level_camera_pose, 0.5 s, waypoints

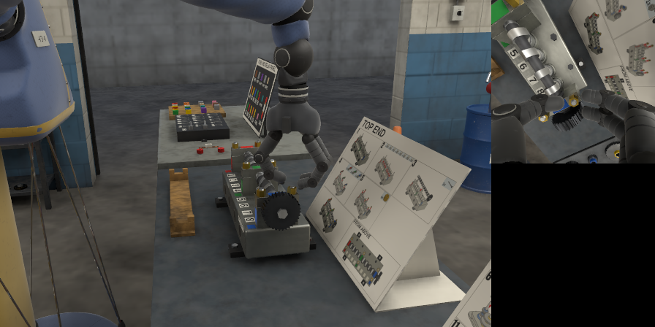R 93 338 878, 1 100 0, 92 -1 -39, 27, tips 0 -26 158, 15 22 159, -15 25 160. Base. Camera 513, -1 31 95, 100 2 0
R523584470501600500592499461027t500500500i500500500m500500500 B500500500

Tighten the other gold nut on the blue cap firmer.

R523583469500600500595500469026i500501501m500498500 B500499500
